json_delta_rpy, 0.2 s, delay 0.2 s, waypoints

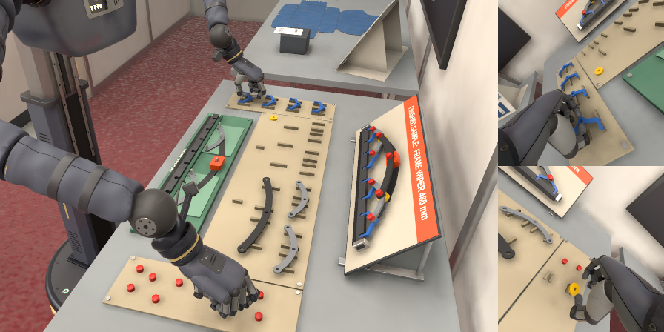R 634 -379 29, 0 0 -100, 98 18 0, 19, tips 17 23 107, 17 70 108, 6 44 74, -10 40 66, -22 39 59. L 323 385 8, 0 0 -100, -98 -20 0, 4, tips 17 -32 106, 18 -60 108, 7 -44 71, -10 -40 64, -21 -39 58. Camera 865 -791 658, -34 74 -58, 90 43 2

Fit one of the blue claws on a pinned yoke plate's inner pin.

{"right": {"position": {"x": 0.4, "y": 0.6, "z": -0.4}, "rotation": {"roll": -0.1, "pitch": -0.6, "yaw": -0.5}, "thumb": {"thumb_x": 0.5, "thumb_y": -0.3, "thumb_z": -0.1}, "index": {"index_x": 0.0, "index_y": 0.1, "index_z": 0.0}, "middle": {"middle_x": 0.0, "middle_y": -0.8, "middle_z": -1.5}, "ring": {"ring_x": 0.0, "ring_y": 0.0, "ring_z": 0.1}, "little": {"little_x": -0.3, "little_y": 0.2, "little_z": 0.1}}, "left": {"position": {"x": 0.2, "y": -1.4, "z": 9.0}, "rotation": {"roll": 0.4, "pitch": 0.8, "yaw": 0.0}, "grip": 0.01, "thumb": {"thumb_x": 0.8, "thumb_y": -5.0, "thumb_z": -2.3}, "index": {"index_x": 1.2, "index_y": 5.7, "index_z": -2.2}, "middle": {"middle_x": 0.0, "middle_y": 0.0, "middle_z": -4.7}, "ring": {"ring_x": 0.0, "ring_y": 0.1, "ring_z": -4.2}, "little": {"little_x": 0.1, "little_y": 0.0, "little_z": -2.8}}}
